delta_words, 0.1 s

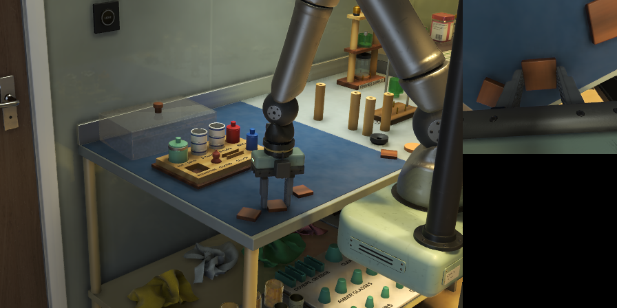R 118 721 1443, 0 100 0, 97 0 23, 43. Camera 738, 1 39 92, 100 -3 0

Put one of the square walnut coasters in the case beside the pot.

R left 5 up 12 away 4 ccw 2 close 6
